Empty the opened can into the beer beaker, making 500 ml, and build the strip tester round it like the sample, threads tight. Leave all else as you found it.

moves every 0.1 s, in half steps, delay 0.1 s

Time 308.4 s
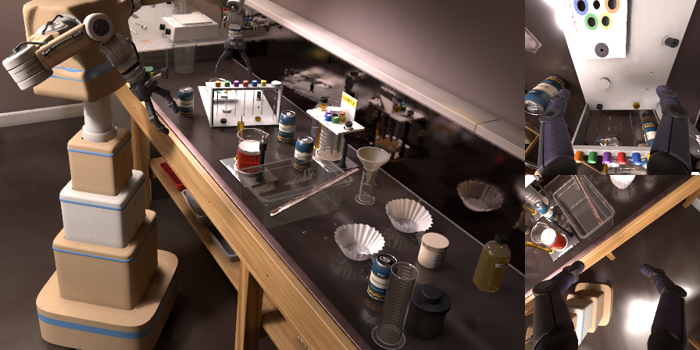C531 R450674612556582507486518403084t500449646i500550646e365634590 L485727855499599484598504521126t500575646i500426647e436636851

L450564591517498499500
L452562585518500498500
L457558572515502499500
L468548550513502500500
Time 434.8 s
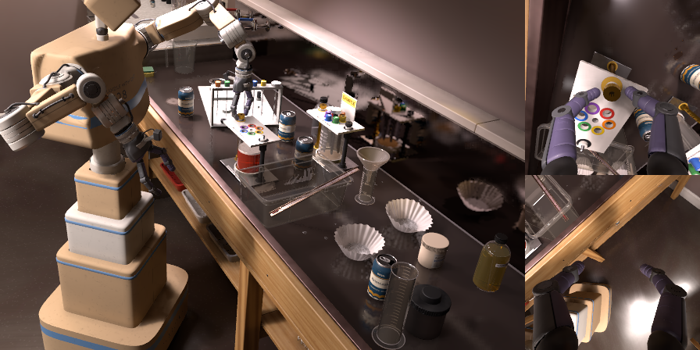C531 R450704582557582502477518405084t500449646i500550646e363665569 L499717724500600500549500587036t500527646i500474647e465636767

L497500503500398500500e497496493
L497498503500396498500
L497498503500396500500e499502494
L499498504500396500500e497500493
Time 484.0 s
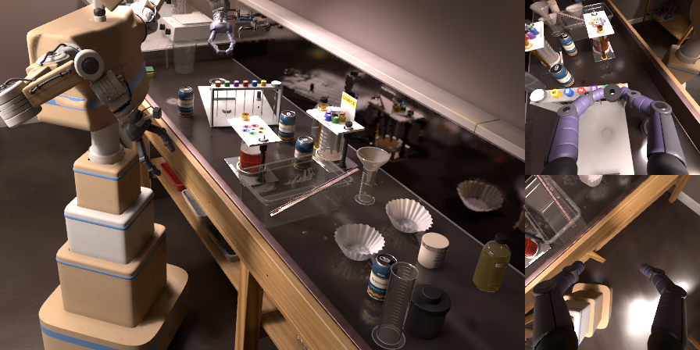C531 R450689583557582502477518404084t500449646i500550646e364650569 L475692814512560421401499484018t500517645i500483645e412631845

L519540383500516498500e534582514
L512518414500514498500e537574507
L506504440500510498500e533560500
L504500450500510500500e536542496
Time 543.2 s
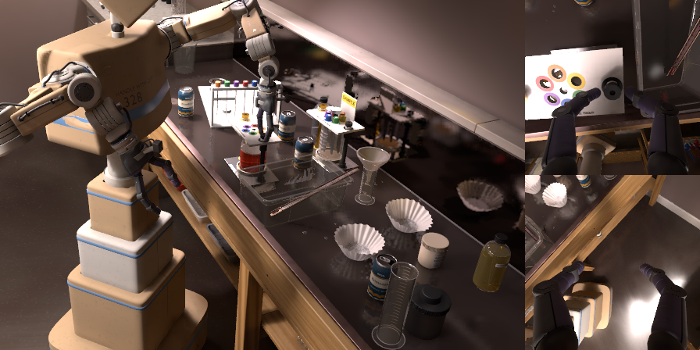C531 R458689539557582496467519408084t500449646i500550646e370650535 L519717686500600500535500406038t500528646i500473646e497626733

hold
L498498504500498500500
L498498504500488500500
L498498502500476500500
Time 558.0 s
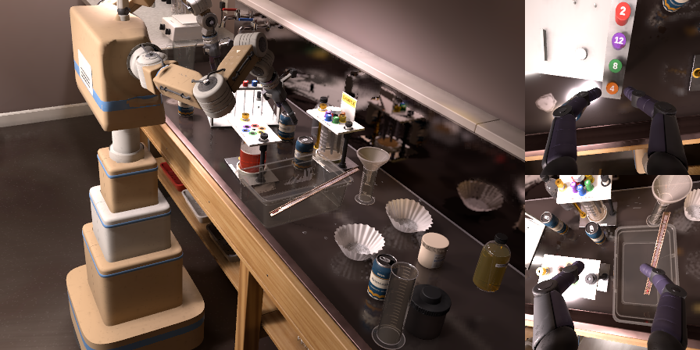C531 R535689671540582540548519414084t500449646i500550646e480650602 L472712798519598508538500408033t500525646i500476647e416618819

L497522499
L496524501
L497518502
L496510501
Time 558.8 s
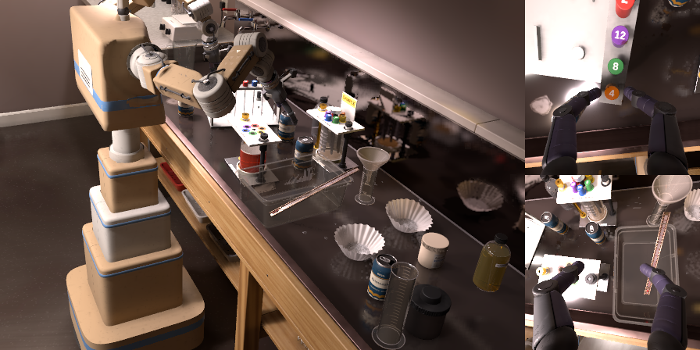C531 R535690671540582540548518414084t500449646i500550646e480650602 L472717798519598508538500408033t500525646i500476647e419622820

hold
hold
hold
Lt500494500i500505500
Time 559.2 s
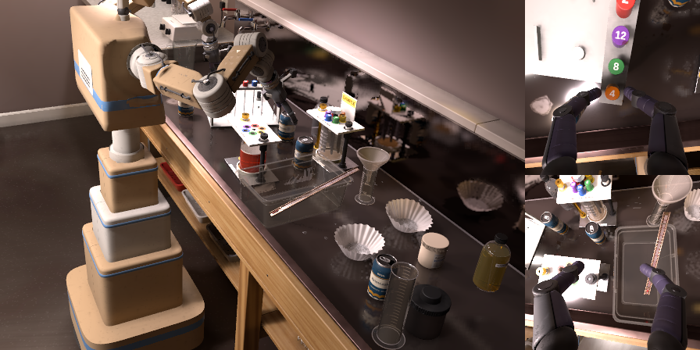C531 R535690671540582540548518414084t500449646i500550646e480650602 L472717798519598508538500408033t500525646i500476647e418622820

hold
Lt500494500i500505500
Lt500494500i500505500
Lt500494500i500505500
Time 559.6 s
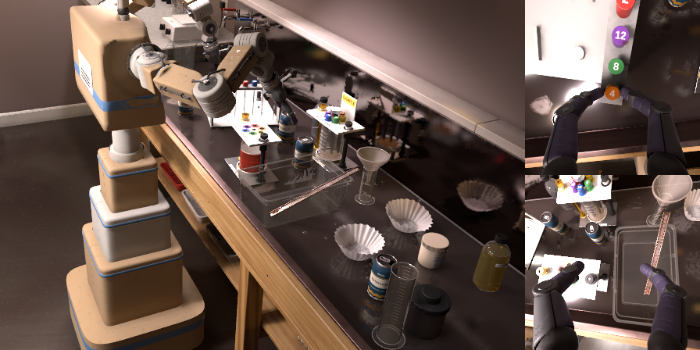C531 R535690671540582540548519414084t500449646i500550646e480650602 L472717798519598508538500408022t500519646i500480647e418622820

Lt500494500i500505500
Lt500496498i500506498
Lt500490495i500515493
Lt500484492i500524488
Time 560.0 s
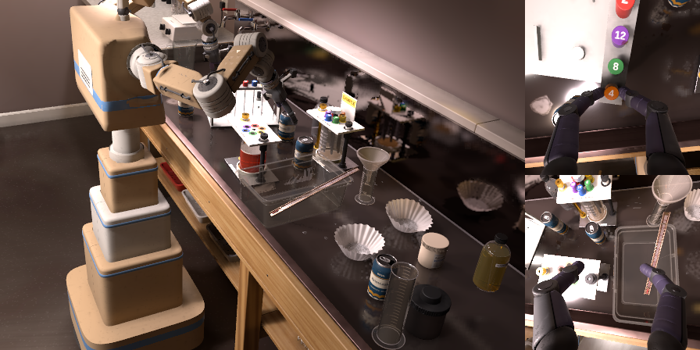C531 R535690671540582540548519414084t500449646i500550646e480650602 L472717798519598508538500408018t500516647i500482647e418622820

Lt500483492i500525488
Lt500483492
L497494499
L496480501
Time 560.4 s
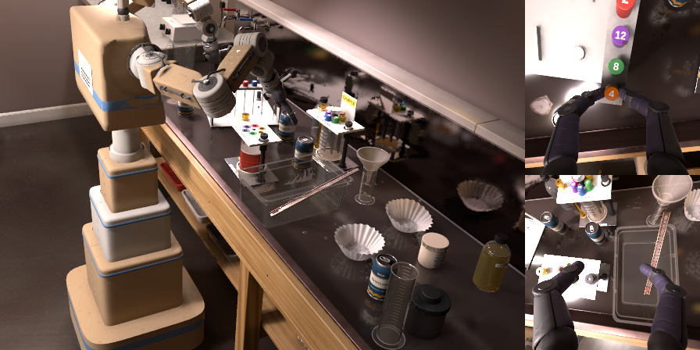C531 R535690671540582540548518414084t500449646i500550646e480650602 L472717798519598508538500408016t500515646i500483646e418621820

L496462501
L496442501
L497424499
L497412499
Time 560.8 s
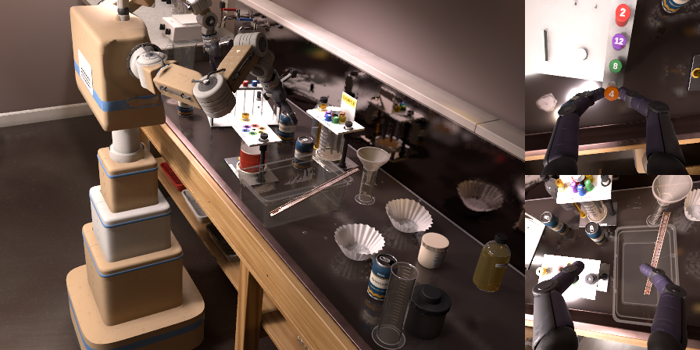C531 R535690671540582540548519414084t500449646i500550646e480650602 L472708798520598508538500408016t500515646i500483646e416618819

L498412501e474454476
L497410502
L496410501
L496408501500498500500
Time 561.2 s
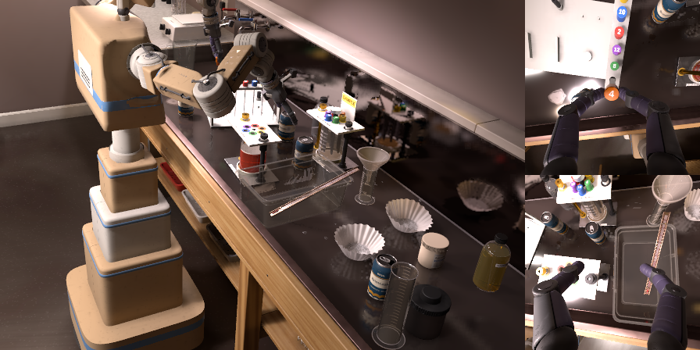C531 R535690670540582540548519414084t500449646i500550646e480650602 L472690798520598508538500408016t500515646i500483646e409608816

L494406499500496500500
L492416498500492500500
L486444497501488502500
L486470497501490502500
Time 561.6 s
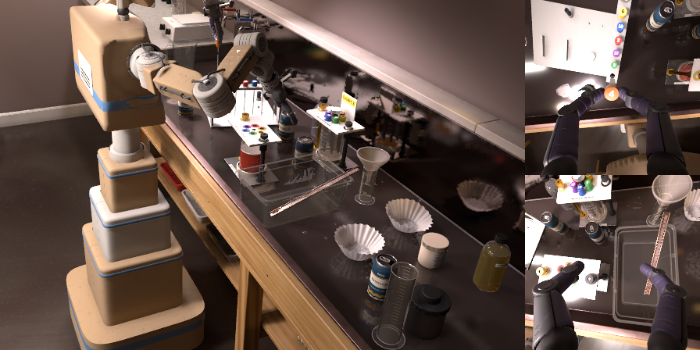C531 R535689671540582540548518414084t500449646i500550646e480650602 L471672798519598508542499409016t500515646i500483646e404600810

L492488498500494500500
hold
hold
hold
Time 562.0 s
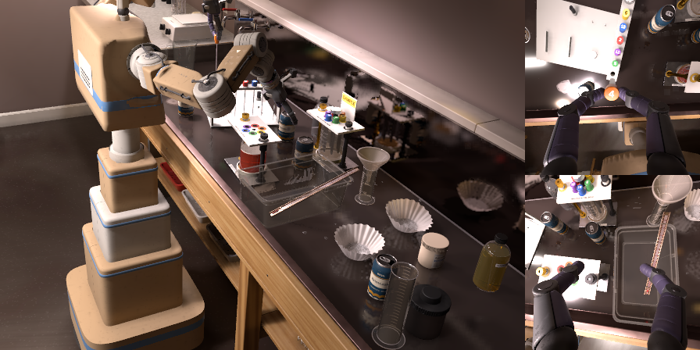C531 R535690671540582540548518414084t500449646i500550646e480650602 L470670798519598509546500411016t500515646i500483646e403598808

B500497500
B500489500
L497498499 B500478501
B501467502
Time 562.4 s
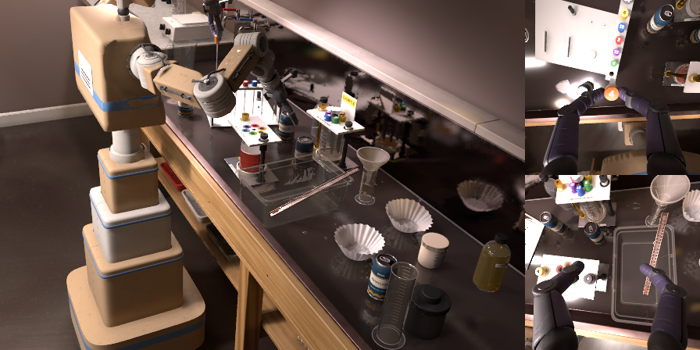C531 R536689669540582540548518414084t500449646i500550646e481650600 L471670796519598509546499411016t500515646i500483646e404598806

B501456502
B501449501
B501443501
B501441502
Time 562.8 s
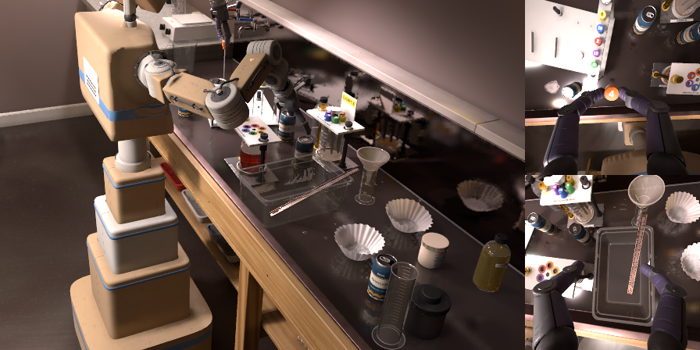C531 R547690649540582540548518414084t500449646i500550646e493650580 L482670776519598509546500411016t500515646i500483646e415599786

R497496502 B501440502
B501443502
B501448502
B501455501
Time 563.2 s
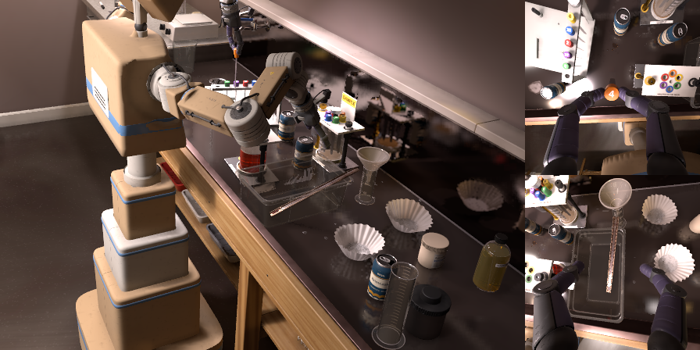C531 R558690631540582541549519415084t500449646i500550646e503650564 L492670757518598510547500411016t500515646i500483646e423599769

B500465501
B500475501
B500488500
hold
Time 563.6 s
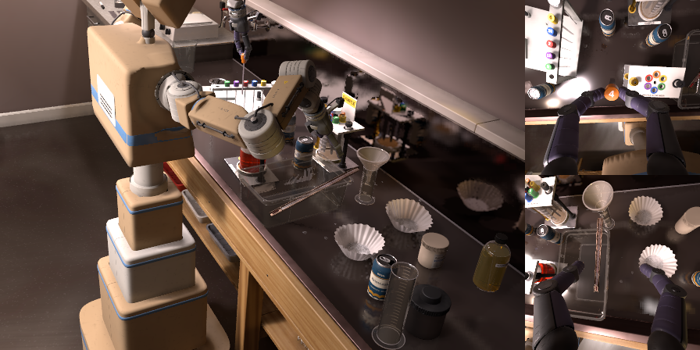C531 R565690619540582541549519415084t500449646i500550646e511650551 L498670745518598510547500412016t500515646i500483646e430599756

hold
B500499500
B500497501
B500496501
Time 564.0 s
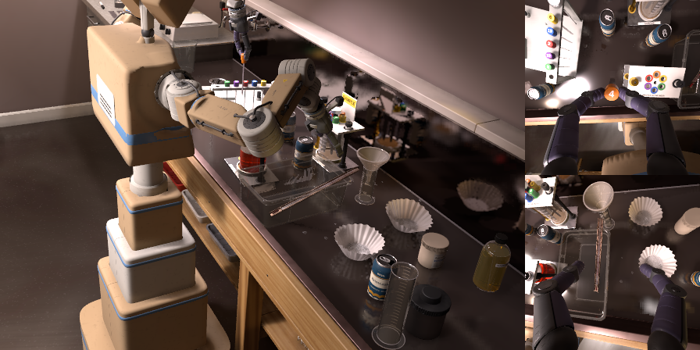C531 R565689619540582541549518415084t500449646i500550646e511650550 L498670745519598509547500412016t500515646i500483646e431599754

B500496500
B500495500
B500493500
B501493500
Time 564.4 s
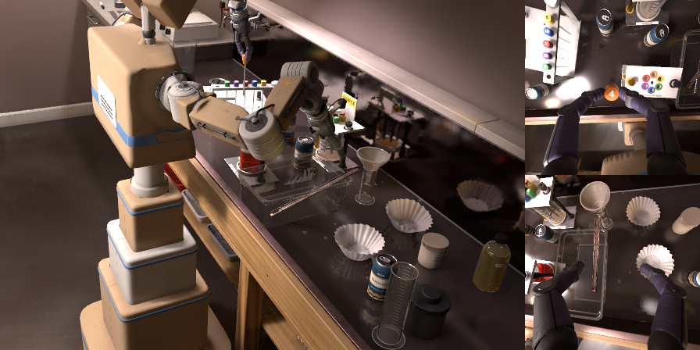C531 R566689617540582541549518415084t500449646i500550646e513650548 L499670743519598510547500412016t500515646i500483646e432599752

B501492500
B500491500
B500491501
B500491501
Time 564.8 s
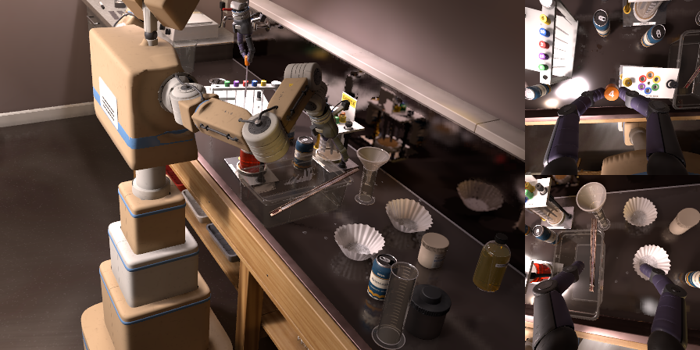C531 R568690614540582541549519415084t500449646i500550646e514650545 L501670740518598510547500412016t500515646i500483646e434599750

B500490500
B500489500
B500489500
B500489500
